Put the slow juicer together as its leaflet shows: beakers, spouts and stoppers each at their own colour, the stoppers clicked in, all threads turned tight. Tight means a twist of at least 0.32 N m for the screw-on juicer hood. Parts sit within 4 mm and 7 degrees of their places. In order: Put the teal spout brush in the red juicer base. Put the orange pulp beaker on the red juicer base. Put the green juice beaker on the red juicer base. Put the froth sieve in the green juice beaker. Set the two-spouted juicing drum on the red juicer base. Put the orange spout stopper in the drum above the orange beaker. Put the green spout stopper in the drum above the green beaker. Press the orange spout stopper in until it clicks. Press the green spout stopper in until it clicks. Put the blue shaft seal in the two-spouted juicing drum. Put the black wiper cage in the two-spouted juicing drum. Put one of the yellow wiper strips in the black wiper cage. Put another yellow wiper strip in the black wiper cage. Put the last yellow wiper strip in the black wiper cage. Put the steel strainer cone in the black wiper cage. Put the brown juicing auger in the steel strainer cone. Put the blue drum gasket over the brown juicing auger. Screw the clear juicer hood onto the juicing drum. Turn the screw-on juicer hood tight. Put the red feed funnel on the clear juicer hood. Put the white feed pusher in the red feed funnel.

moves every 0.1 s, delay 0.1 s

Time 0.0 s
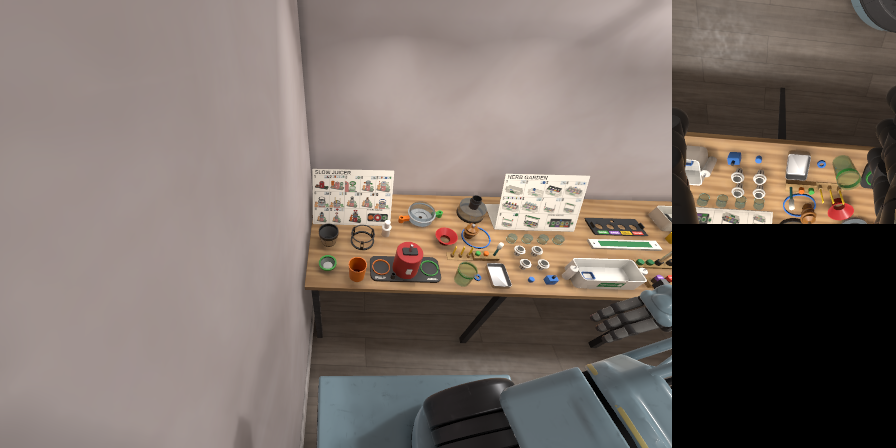C550 R717713340500600500400500498152t500408676i530590678m500590678r470590678e660559285

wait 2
R500499500
Re499501499
hold
Re497503499
Re496503498
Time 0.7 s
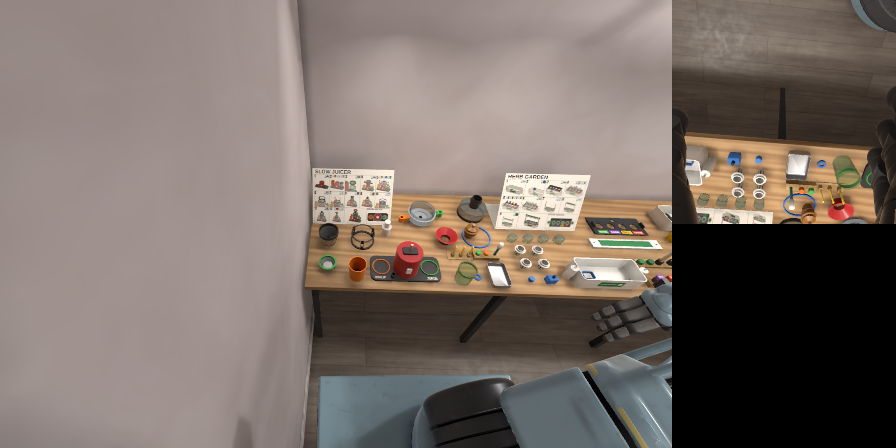C550 R717711340500600500400500498152t500408676i530590678m500590678r470590678e659557285

Re496504497
Re496504497
Re496505497
Re495505497
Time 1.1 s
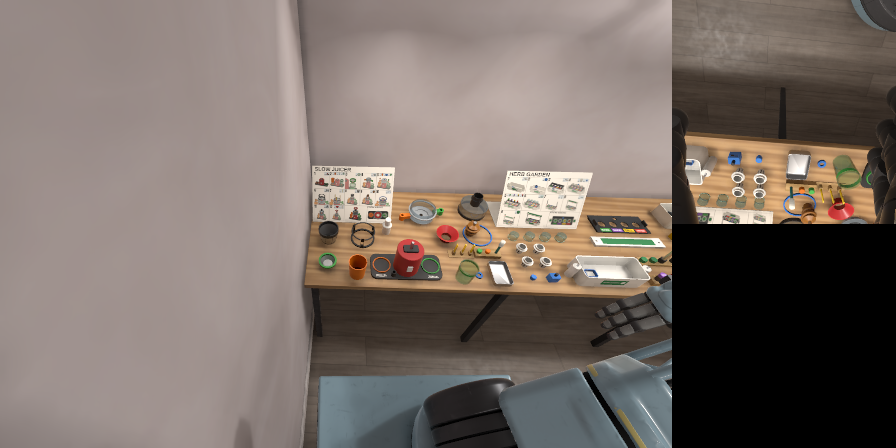C550 R717706340500600500400500498152t500408676i530590678m500590678r470590678e657555283

R500499500e494506497
Re494507496
Re494508496
Re493508496
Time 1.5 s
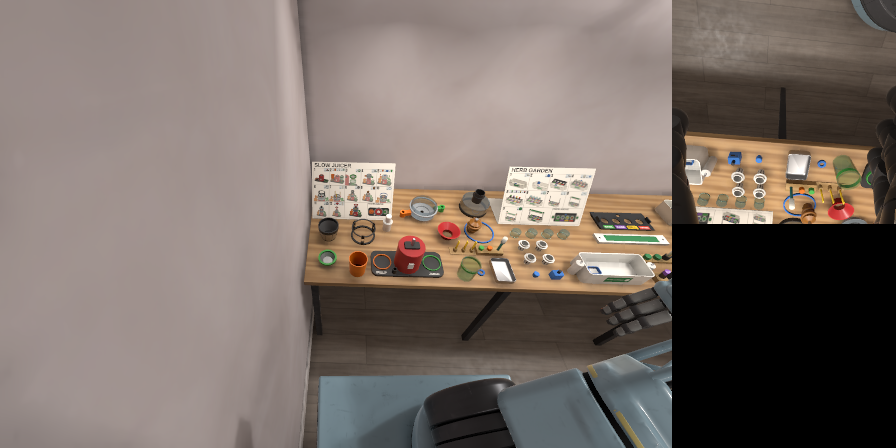C550 R717699340500600500400500498152t500408676i530590678m500590678r470590678e655551282

Re492509496
R499499500e492510496
Re492510496
Re492510496
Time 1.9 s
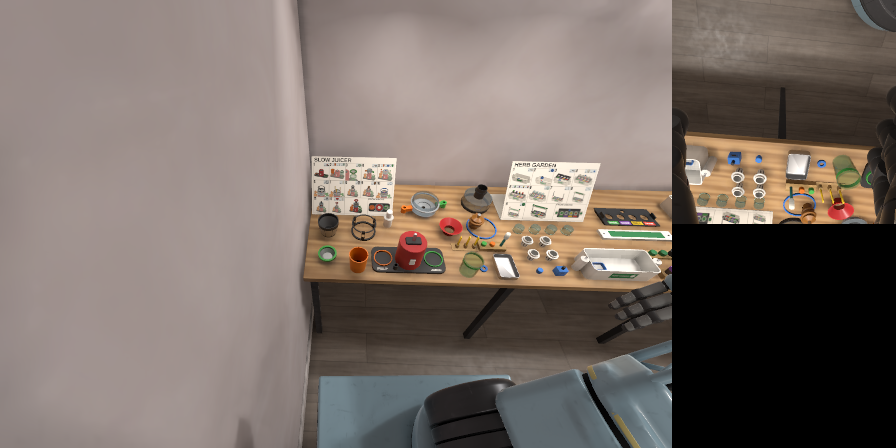C550 R717690340500600500400500498152t500408676i530590678m500590678r470590678e651546280

Re493511496
Re492511496
Re492512497
Re492512496
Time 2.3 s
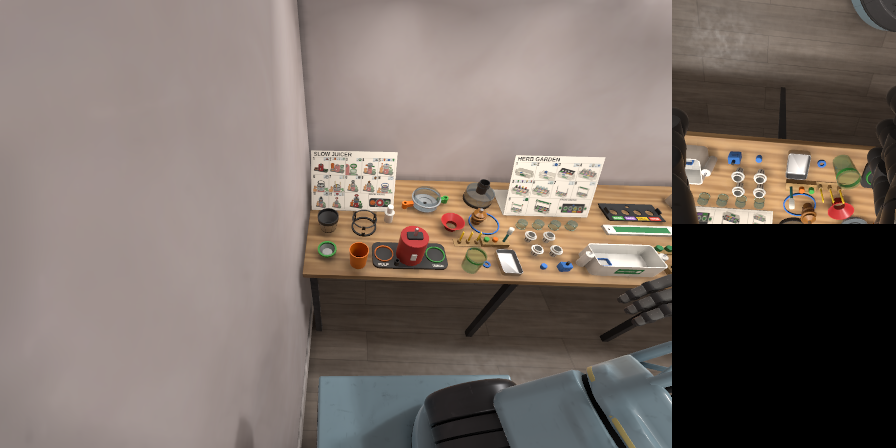C550 R716681340500600500400500498152t500408676i530590678m500590678r470590678e648542279

Re492512496
Re492512497
Re492512497
Re492512497
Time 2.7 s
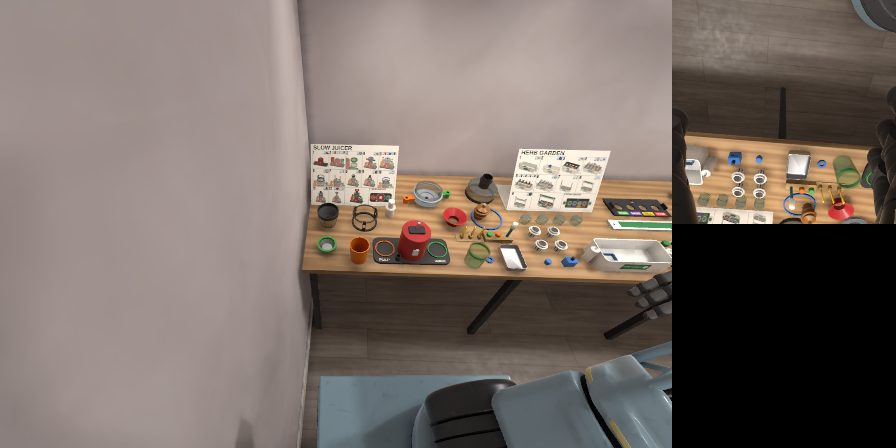C550 R717672340500600500400500498152t500408676i530590678m500590678r470590678e644538277

Re493513497
Re493513497
Re492513498
Re492514498
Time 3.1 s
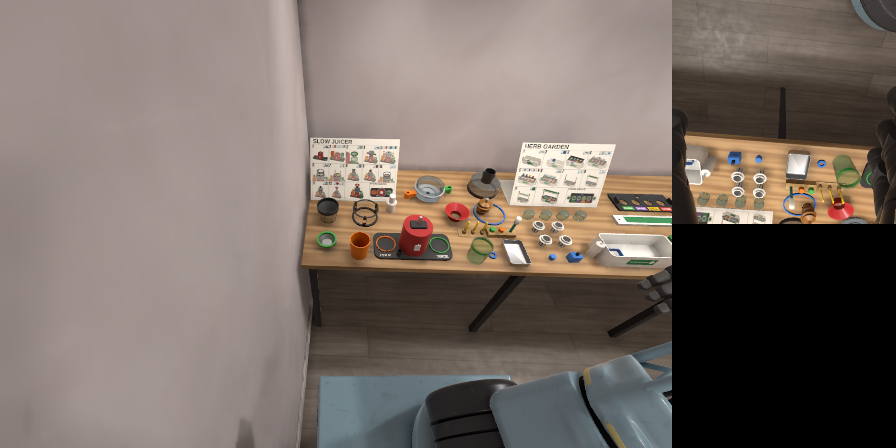C550 R717663340500600500400500498152t500408676i530590678m500590678r470590678e640534276

Re492514497
R500500500e493514498
Re493514498
Re493514498
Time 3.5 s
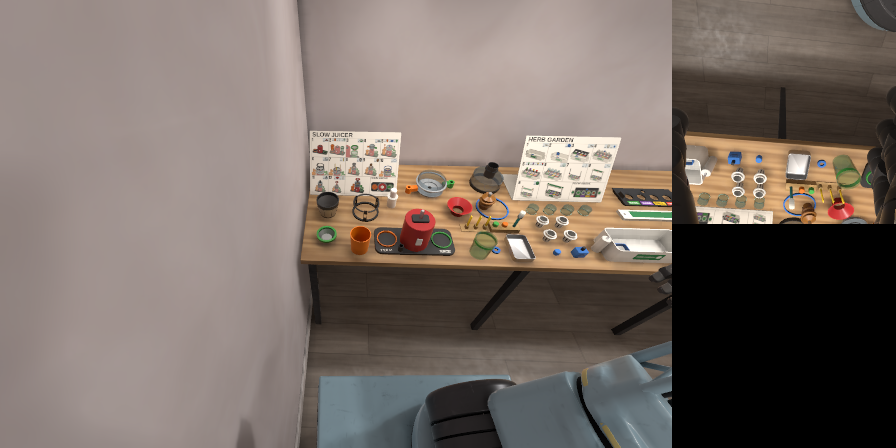C550 R717654340500600500400500498152t500408676i530590678m500590678r470590678e637531275

Re493514498
Re493514498
Re493515499
Re494514499
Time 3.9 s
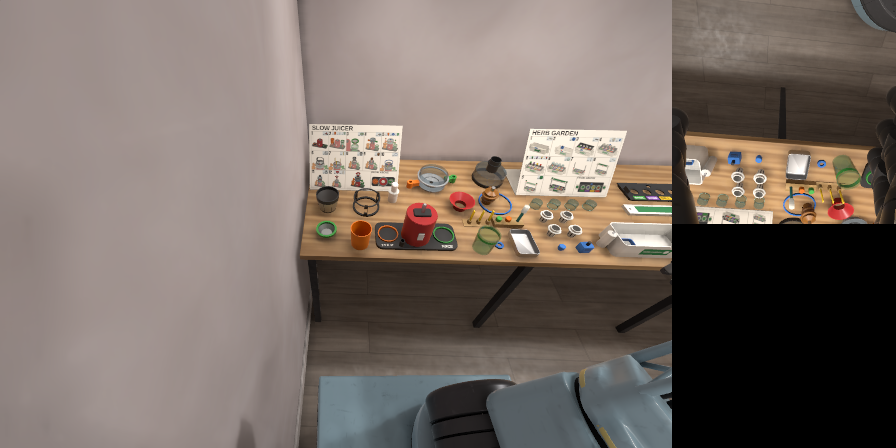C550 R717645340500600500400500498152t500408676i530590678m500590678r470590678e634528274

Re495512499
Re496510499
Re497509499
Re498508500
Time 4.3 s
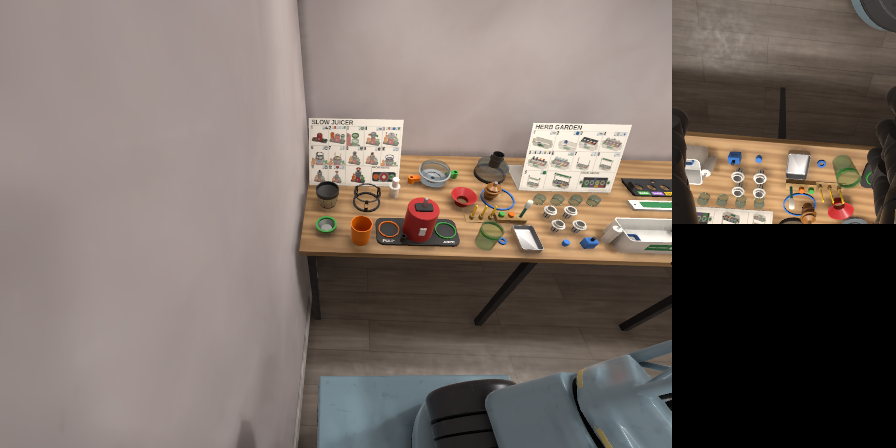C550 R717639340500600500400500498152t500408676i530590678m500590678r470590678e632527273

R499501500e498506500
Re498505500
R500501500
Re499504500
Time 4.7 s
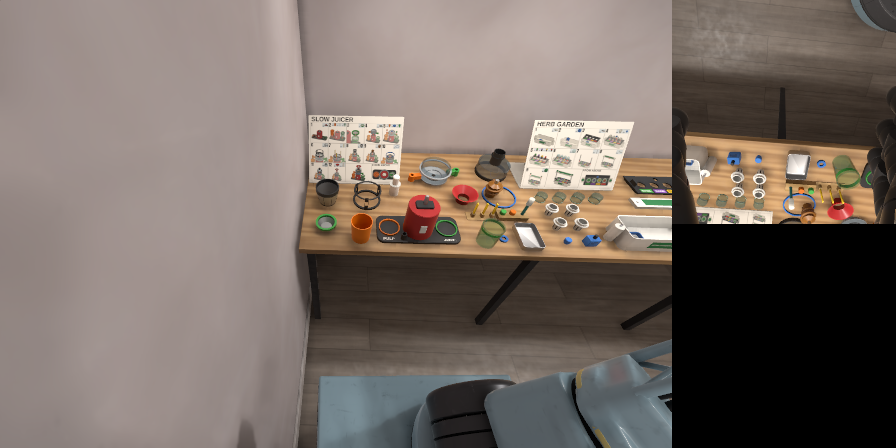C550 R717637340500600500400500498152t500408676i530590678m500590678r470590678e631526273

hold
hold
hold
hold
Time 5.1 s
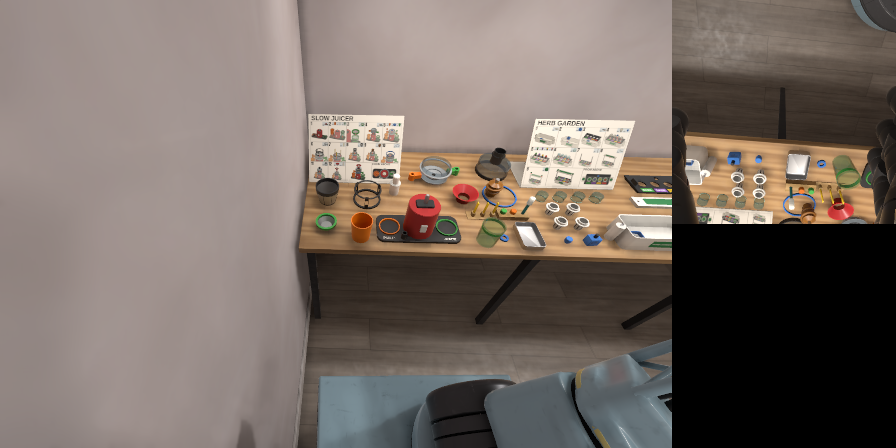C550 R717636340500600500400500498152t500408676i530590678m500590678r470590678e631526273

hold
B504500498
B513500494
B524500490
B535500485
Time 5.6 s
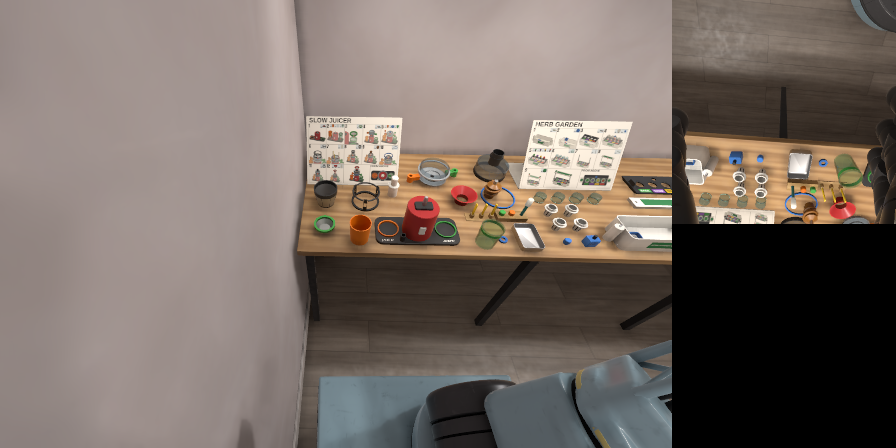C550 R717636340500600501400500498152t500408676i530590678m500590678r470590678e631526274

B545499480
B553499476
B559499474
B563498472
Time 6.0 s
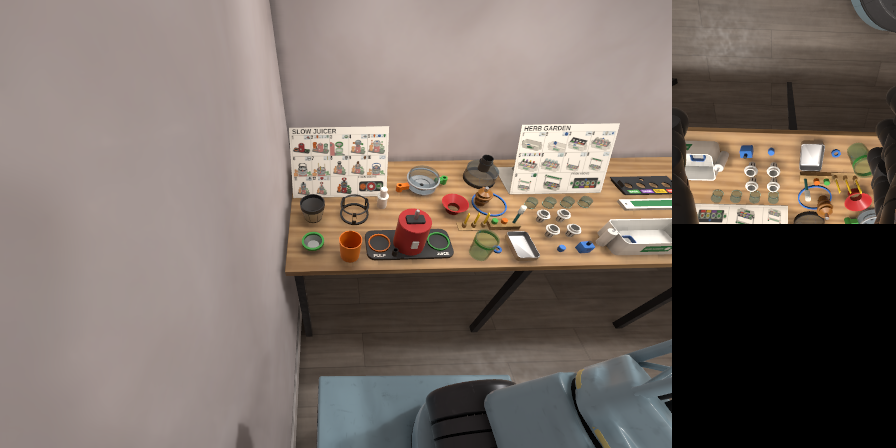C550 R717636340500600500400500498152t500408676i530590678m500590678r470590678e631526273

R500500499 B566498471
B566498473
B563498473
R500500500 B559499475
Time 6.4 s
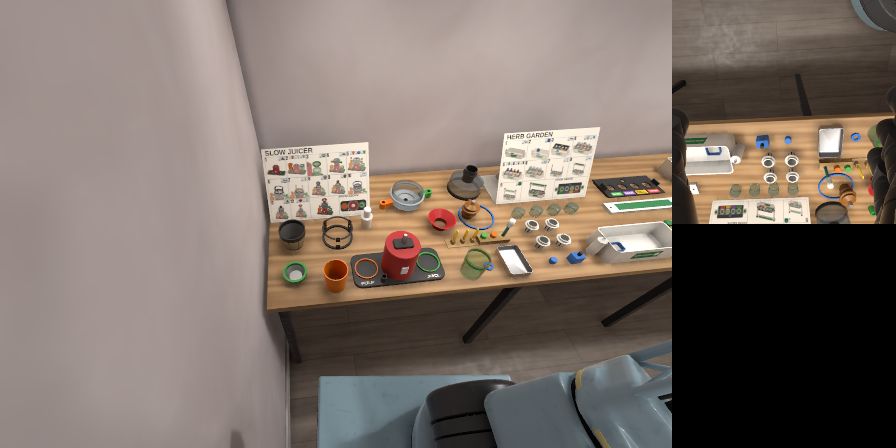C550 R717636340500600500400500498152t500408676i530590678m500590678r470590678e631526273

B553499478
B545499480
B535499484
R499499499 B524500490
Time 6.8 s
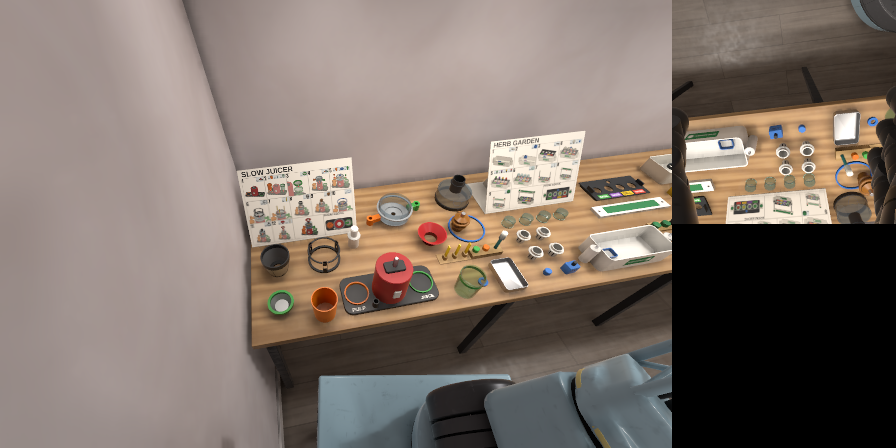C550 R717636340500600500400500498152t500408676i530590678m500590678r470590678e631526273

B512500496
hold
hold
hold
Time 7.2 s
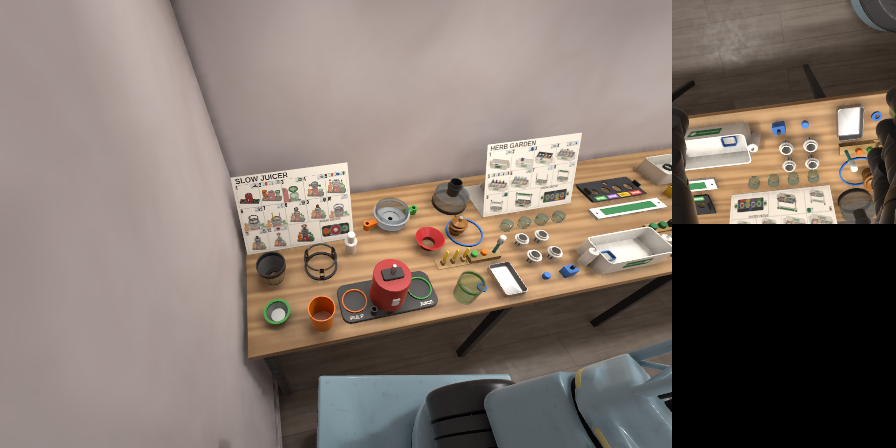C550 R717636340500600500400500498152t500408676i530590678m500590678r470590678e631526274

hold
hold
Ri500507497r500507497
Ri500517491r500517491
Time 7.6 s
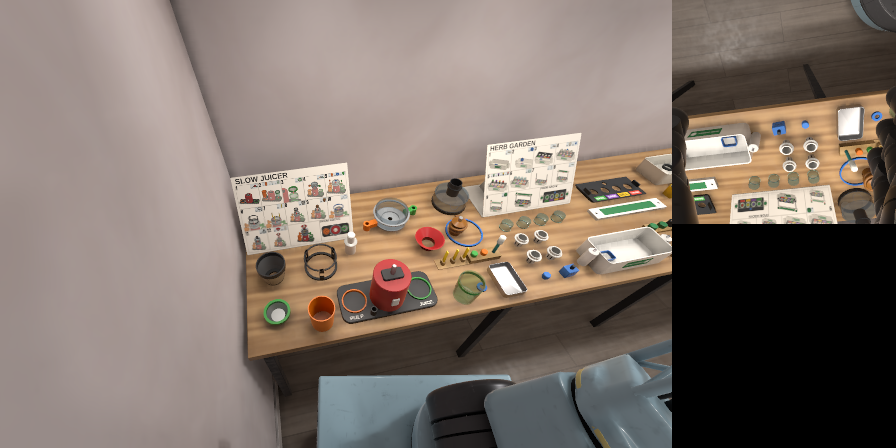C550 R716636340500600500400500498152t500408676i530591678m500590678r470591678e631526273

R500500500i500523487r500523487
Ri500522486r500522486
Ri500516489r500516489
Ri500511492r500511492
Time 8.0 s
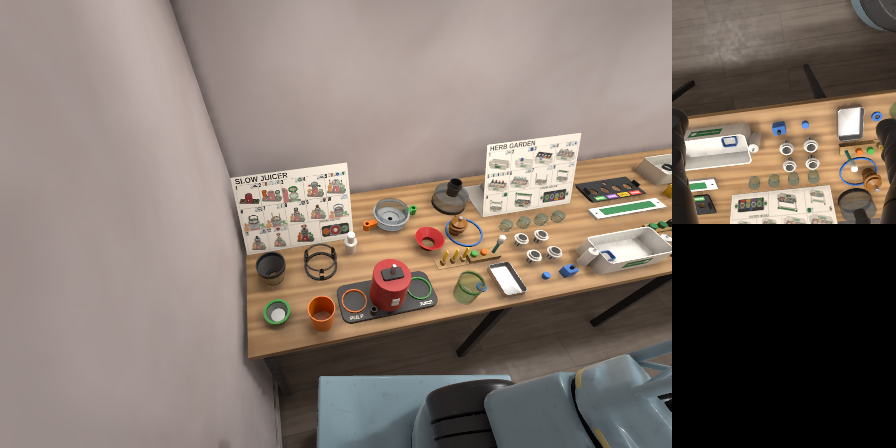C550 R717636340500600500400500498152t500407676i530617663m500590678r470617663e631526273

Ri500507495r500507495
Ri500505496r500505496
R499500501t500502500m500498500
R494500507500501500500t500506500m500495500
R489502513500502500500t500509500m500492500
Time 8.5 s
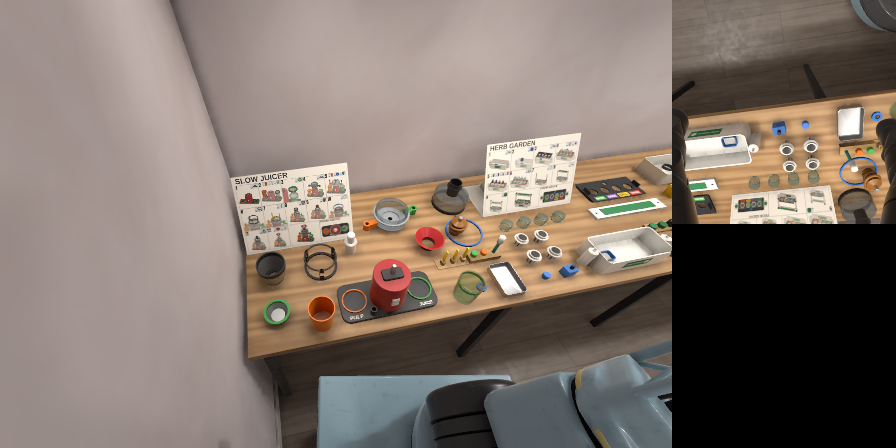C550 R716636340500600500400500499152t500409676i530624657m500589678r470624657e631526274

R484510520500503500500t500510500m500490500
R482518524500504500500t500510499m500490499
R481522526500504500500t500509499m500490499
R480522525500505501500t500507500m500490500
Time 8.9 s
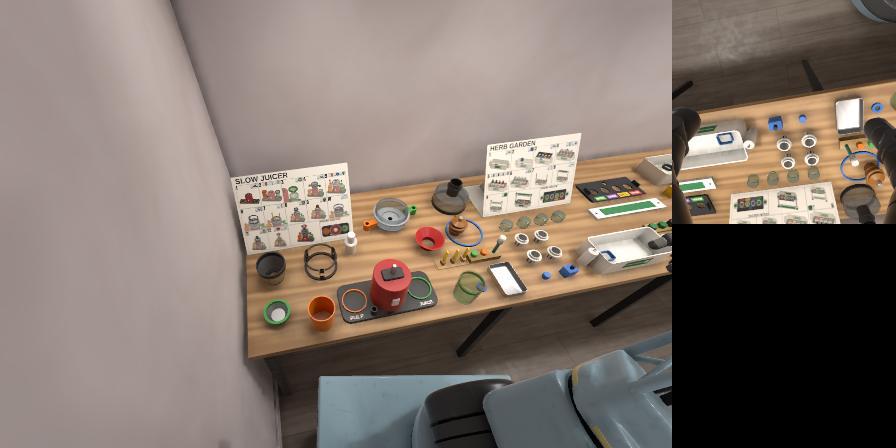C550 R709641349500600500400500504132t500421676i530625657m500576678r470625657e630526279

R480521525501505501500t500506500m500490500
R480521525501505500500t500506500m500489500
R480521525501506500500t500507500m500488500
R480520526500506500500t500508500m500488500
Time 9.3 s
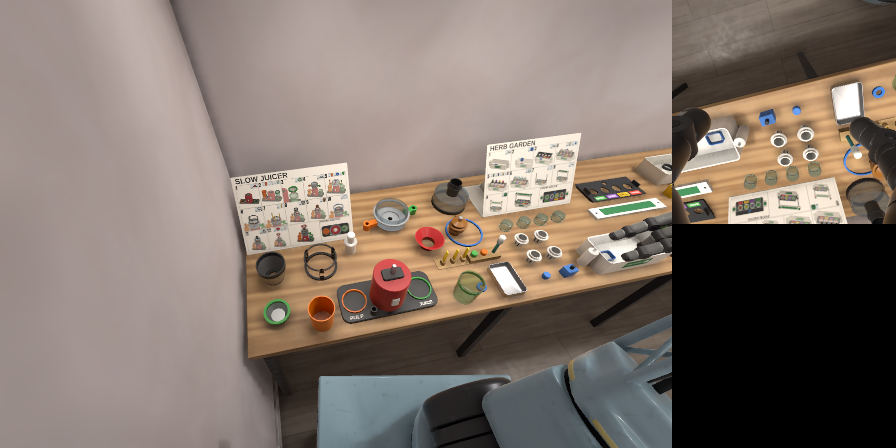C550 R700651360499600501401499512112t500428676i530625657m500563678r470625657e631528286

R480521525500506501500t500508499m500488500
R481521525501506501500t500508500m500489500
R480521524501506500500t500509500m500489500
R480521525501507500500t500509500m500489500
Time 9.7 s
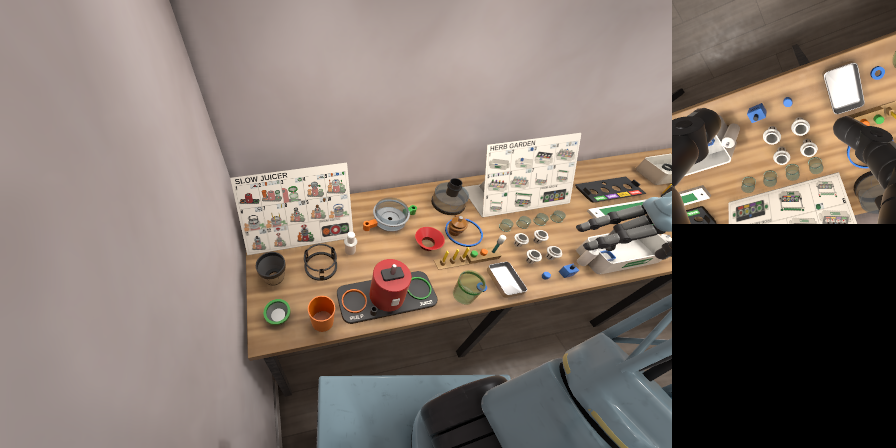C550 R692660371498600501402498521089t500437676i530625657m500549678r470625657e631531294

R479521526500507501500t500510500m500488500
R480521525500506501500t500510500m500488500
R481521525501506500500t500509500m500488500
R480521525501507500500t500510500m500495500
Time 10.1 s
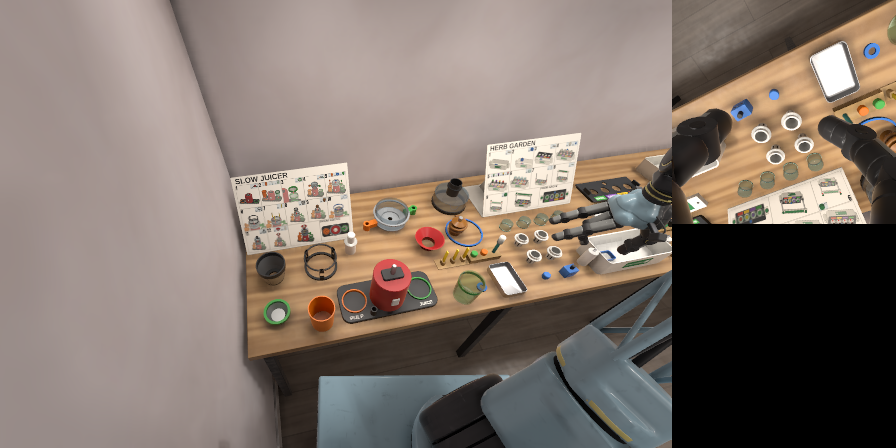C550 R683670382497600501405497531065t500447676i530625657m500536678r470625657e632534303

R480521525500507501500t500511500m500496500
R481521525500506501500t500512500m500498500
R480521525501506500500t500512500
R479521525501506500500t500501500m500498500
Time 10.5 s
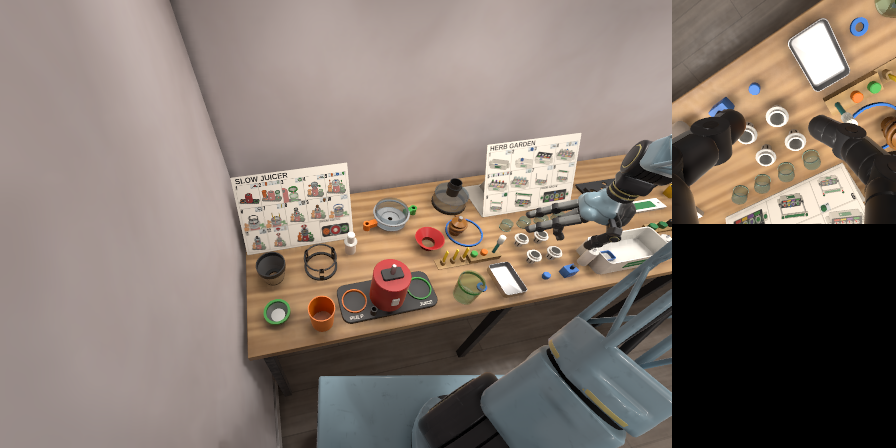C550 R674679393496600502409496541048t500459676i530625657m500530678r470625657e631539313

R480521525500506500500t500508498i500497503m500486496r500497503
R481521525500506500500t500502500i500500499m500500501r500499500
R481521525501506500500t500505500m500503501
R480520525501505501500t500502500i500500499m500503501r500501499
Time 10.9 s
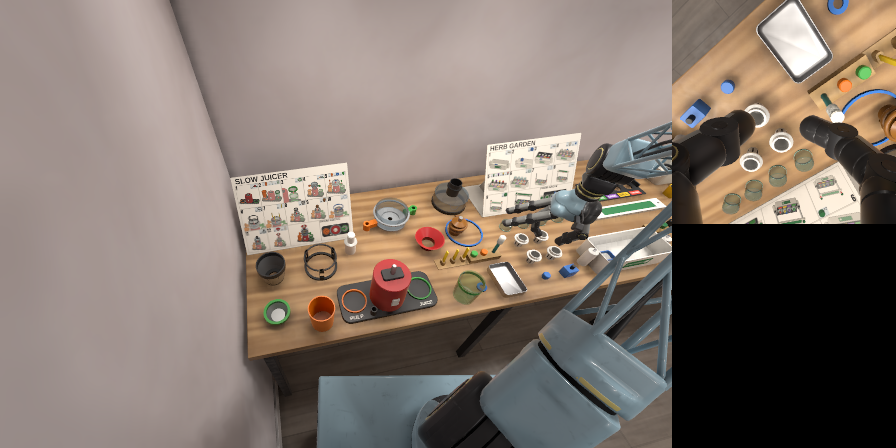C550 R666688404496600502413495549036t500465676i530623658m500524677r470623659e630545323

R480521525501504501500t500503500m500503500r500503497
R480522526500504500500i500503497r500503497
R481521525500504500500i500503497r500505496
R482520521501504500500i500503497
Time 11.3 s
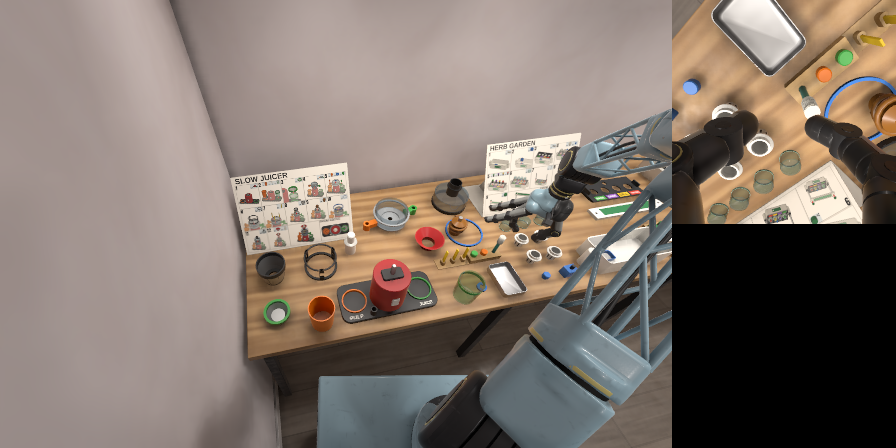C550 R657697415495600503417495555038t500467676i530619662m500529678r470620661e628552334

R489517513501503500500i500503497r500505496
R495513507i500503497r500504497
R498506503r500502498
R499502500
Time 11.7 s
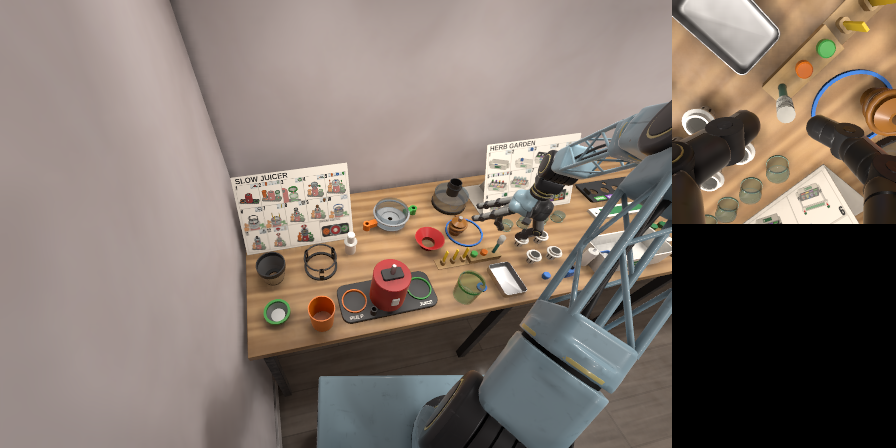C550 R653704420495600503419494558038t500468676i530616664m500529678r470625657e627556338

hold
Ri500506495
R501502500
R502509504
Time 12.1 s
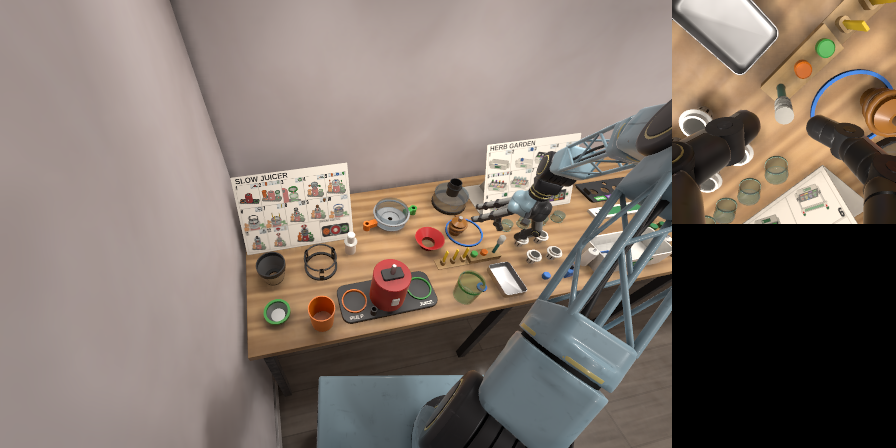C550 R652705420495600503419494558038t500468676i530616664m500529678r470623659e628556338

R502517507i500505496
R502525508i500505496
R501526506i500505496
R500521502i500504496
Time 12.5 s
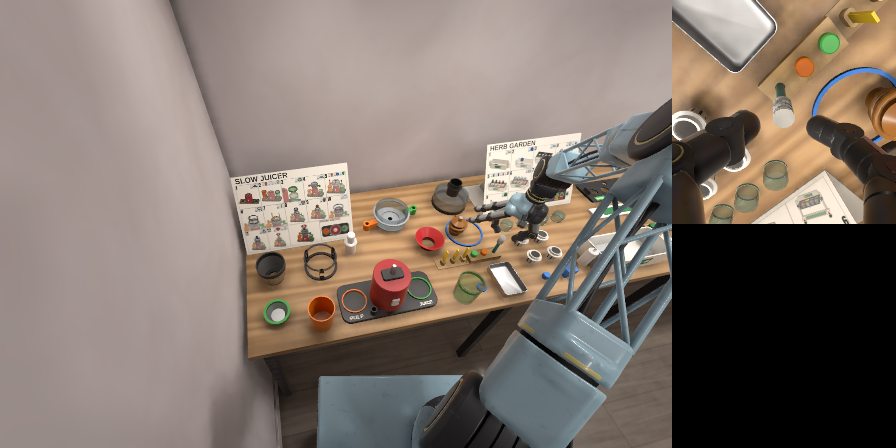C550 R653713422495600503419494558038t500468676i530621660m500529678r470623659e630564343

R500513501
R500505500
hold
hold
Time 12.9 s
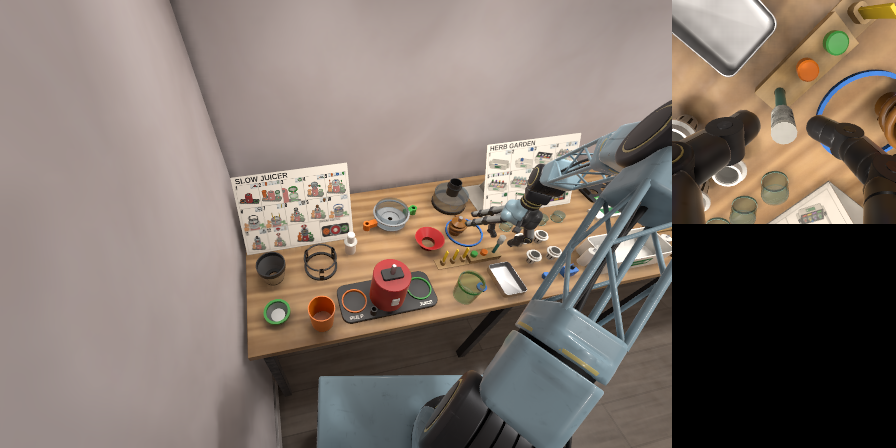C550 R653718423495600503419494558038t500468676i530624657m500529678r470623659e630566344

Rt500502500m500498500r500502498
R500500500500501500500t500505500m500495500
hold
Rt500505500m500495500
Rt500504500m500495500
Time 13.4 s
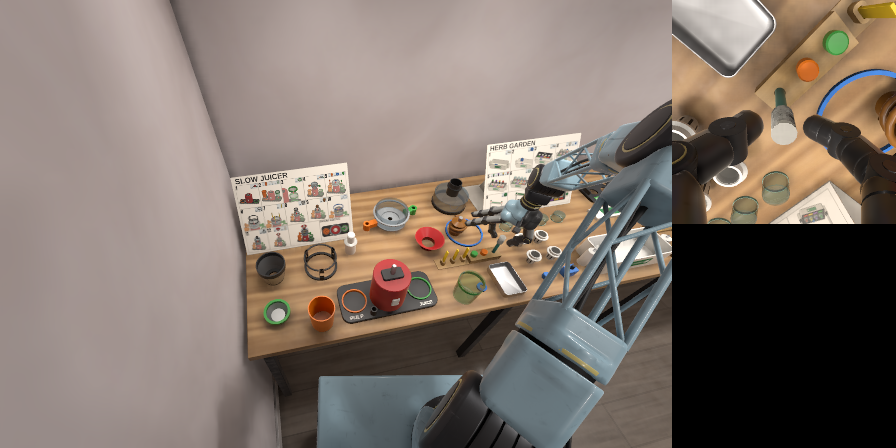C550 R653718423495600503419494559030t500472676i530624657m500525678r470622659e630566344

Rt500504500m500495500
Rt500504500m500495500
Rt500504500m500495500
Rt500504500m500495500
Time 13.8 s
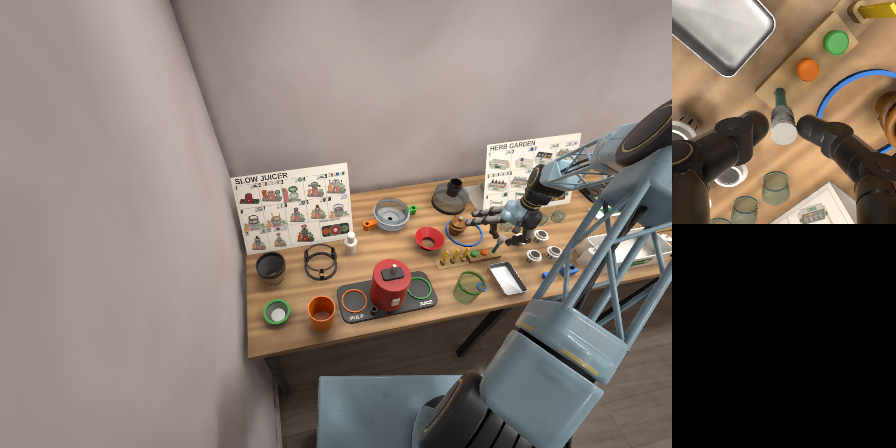C550 R653718423495600503419494559020t500476676i530624657m500519678r470622659e630566344

Rt500504500m500495500
Rt500501500m500497499
Rt500505498i500496504m500491496r500500499
Rt500509496i500493506m500485493r500496503
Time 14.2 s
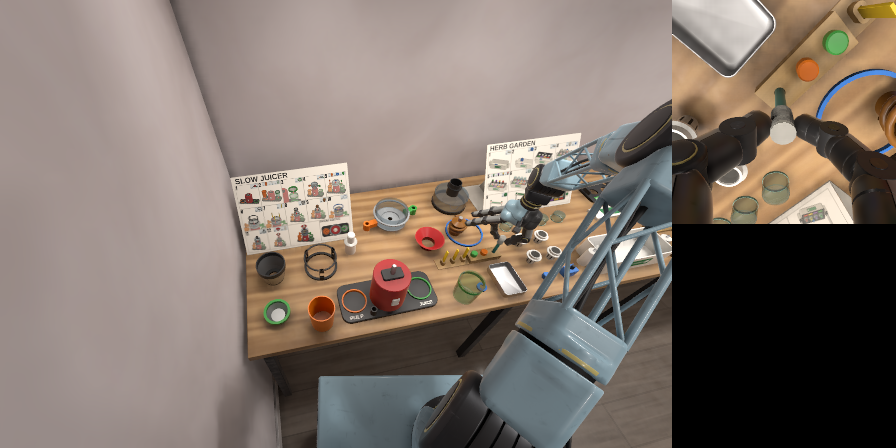C550 R653718423495600503419494559015t500478676i530624657m500517678r470621660e630566344

Rt500511496i500493506m500484493r500493506
Rt500511496i500492506m500483493r500493505
R500498500i500492506r500495504
R500493500i500492506r500496503
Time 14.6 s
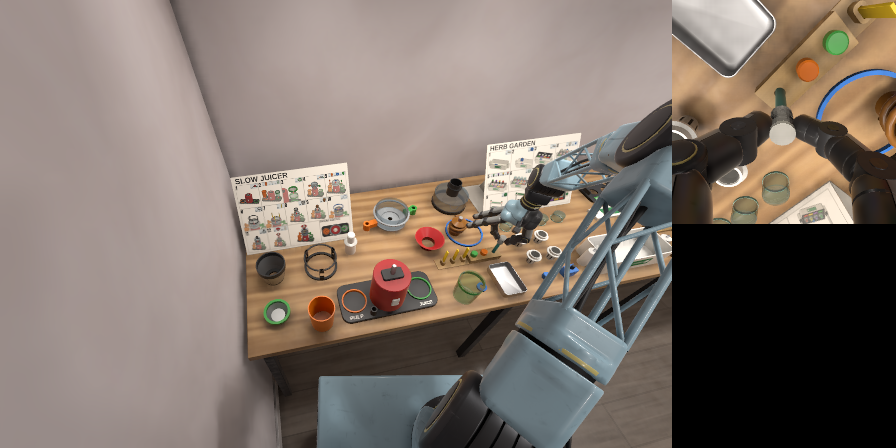C550 R653718423495600503419494559013t500479675i530615665m500516677r470611668e630566344

R500488500500499500500i500492505r500494504
R500486500i500492505r500497502
R500485500i500492505
R499482500i500492505r500499501
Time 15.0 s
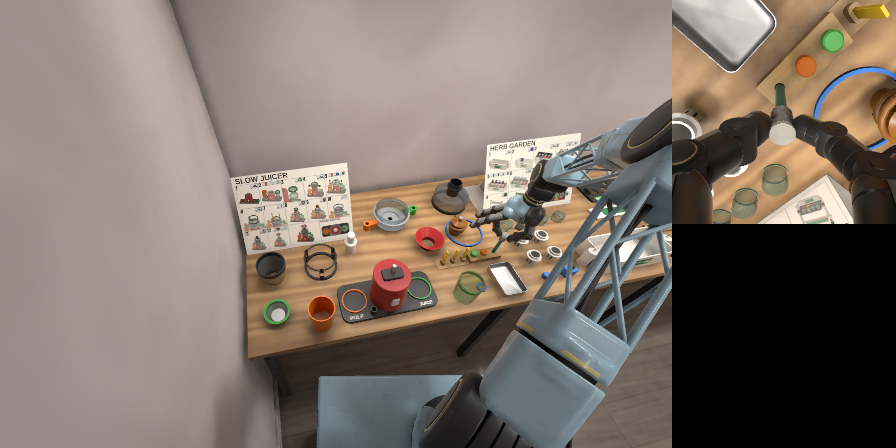C550 R654712423495600503419494558013t500479675i530605671m500516677r470607671e629562342

R499476499
R496465497i500497501m500484494r500499500
R490457494
R479453490i500499500r500502498
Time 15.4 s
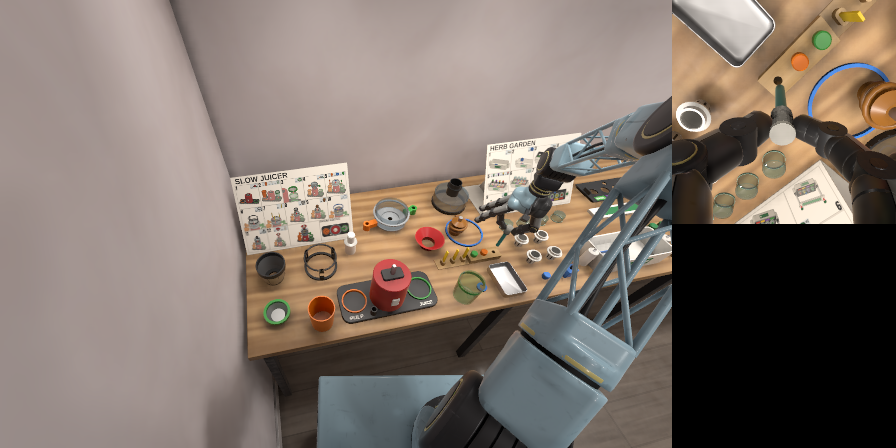C550 R651698422495600504419494558013t500479675i530599675m500516678r470603673e625552337

R470455485i500497501
R462461481
R456467478i500496502
R452474476499501501500
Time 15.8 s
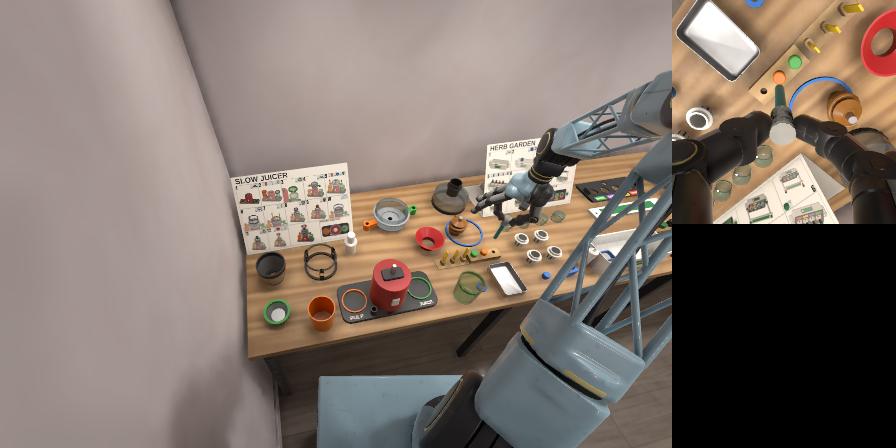C550 R636681414496600504419494558013t500479675i530596676m500516678r470601674e614535327

R450479475
R449483474
R448485473
R448488473
